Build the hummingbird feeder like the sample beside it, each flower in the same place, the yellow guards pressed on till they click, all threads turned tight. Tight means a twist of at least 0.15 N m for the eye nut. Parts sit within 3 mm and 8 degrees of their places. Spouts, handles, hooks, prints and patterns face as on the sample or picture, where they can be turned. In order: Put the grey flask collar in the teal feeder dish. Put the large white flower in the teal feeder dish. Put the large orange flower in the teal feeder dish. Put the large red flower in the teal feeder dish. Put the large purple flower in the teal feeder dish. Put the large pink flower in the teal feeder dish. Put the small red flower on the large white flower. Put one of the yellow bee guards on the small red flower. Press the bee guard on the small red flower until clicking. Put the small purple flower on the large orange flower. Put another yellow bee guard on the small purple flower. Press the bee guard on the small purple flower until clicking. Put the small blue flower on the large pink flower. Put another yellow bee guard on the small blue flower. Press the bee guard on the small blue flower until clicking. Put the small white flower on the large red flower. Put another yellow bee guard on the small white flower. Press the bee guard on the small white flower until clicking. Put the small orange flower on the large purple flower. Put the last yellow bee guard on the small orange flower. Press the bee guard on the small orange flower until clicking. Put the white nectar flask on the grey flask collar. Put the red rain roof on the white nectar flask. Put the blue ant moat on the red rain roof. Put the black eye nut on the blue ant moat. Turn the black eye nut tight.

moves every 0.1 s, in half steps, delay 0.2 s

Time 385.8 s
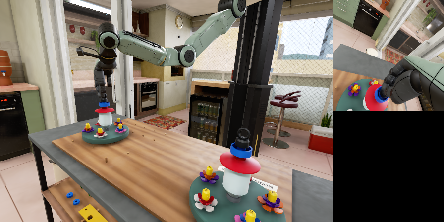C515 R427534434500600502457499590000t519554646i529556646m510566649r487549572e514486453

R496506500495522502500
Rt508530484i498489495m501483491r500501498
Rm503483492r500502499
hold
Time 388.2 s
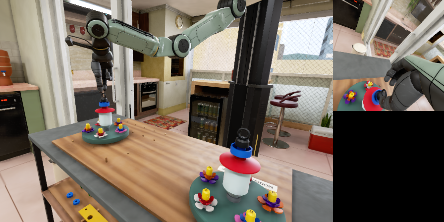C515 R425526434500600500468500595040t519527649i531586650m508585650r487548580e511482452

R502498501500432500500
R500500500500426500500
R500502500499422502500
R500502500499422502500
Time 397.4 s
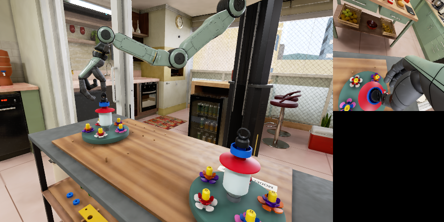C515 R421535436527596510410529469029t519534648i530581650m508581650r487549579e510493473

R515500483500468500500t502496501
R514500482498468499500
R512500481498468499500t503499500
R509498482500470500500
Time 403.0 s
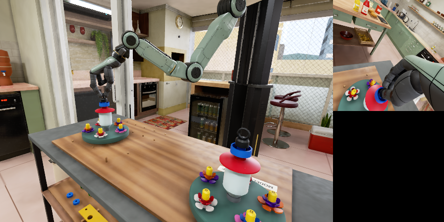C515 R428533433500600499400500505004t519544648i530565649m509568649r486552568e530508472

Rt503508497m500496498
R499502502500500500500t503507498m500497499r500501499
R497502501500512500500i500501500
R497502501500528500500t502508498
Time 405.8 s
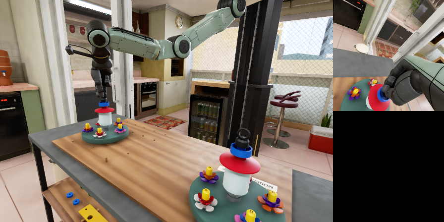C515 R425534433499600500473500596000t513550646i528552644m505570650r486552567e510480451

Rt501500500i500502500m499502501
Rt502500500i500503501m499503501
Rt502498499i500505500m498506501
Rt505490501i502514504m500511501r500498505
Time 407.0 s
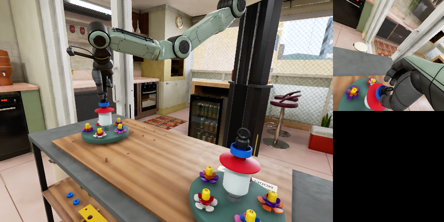C515 R426533434500600500475500597037t519530648i531585650m508586650r487548579e510481452

R500460500
R500478500
hold
hold
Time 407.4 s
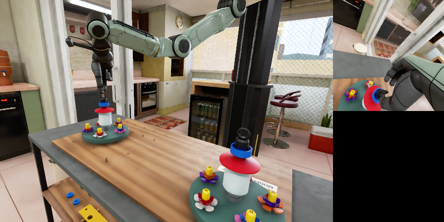C515 R426526434500600500475500597040t519527648i531585650m508586650r487548579e510480451

R504490502498492508500t501496500i500504500m500504500
R507480504495484515500t501493500i500507500m500507500
R513476505494482517500t500490501i500509501m500509500
R522472509495484515500i500507500
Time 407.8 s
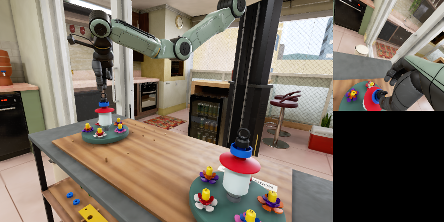C515 R427523434493600497467501595050t520522648i531591650m508591650r487548579e514486453

R531472514495486513500t500496500
R535472515495484513500
R541476516495484515500m500501500
R550480521493484514500
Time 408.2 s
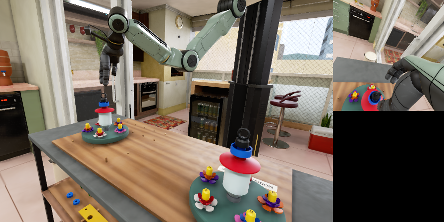C515 R432518436484598492457500590060t519517649i531596650m508595650r487548579e523498458

R557480525493484514500
R555486524489480517500
R550494521486476518500
R534498517491484513500
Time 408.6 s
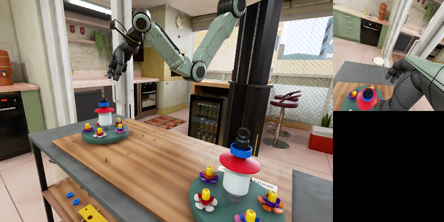C515 R444513441472594480443500582060t519517648i531596650m508596650r487548579e536510467

R512500506497494505500
hold
R496502498
hold
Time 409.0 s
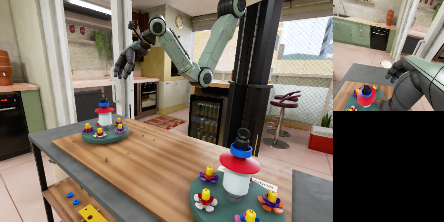C515 R447512443469592476439500579060t519517648i531596650m508596650r487548579e543515472

hold
hold
hold
hold
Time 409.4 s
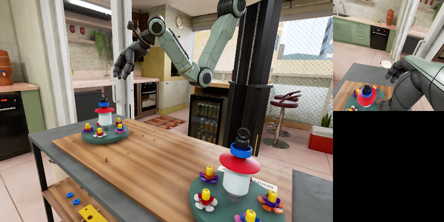C515 R447512443469592476439500579060t519517648i531596650m508596650r487548579e543515472

hold
hold
hold
hold
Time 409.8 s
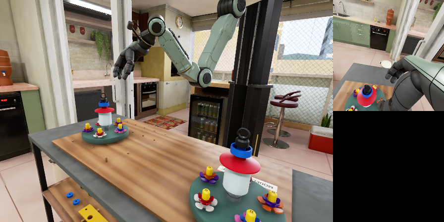C515 R447513443469592477439500579060t519517648i531596650m508596650r487548579e543515472

hold
hold
hold
hold
hold
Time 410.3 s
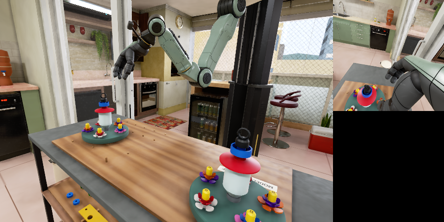C515 R447513443469592476439500579060t519517648i531596650m508596650r487548579e543515471

done
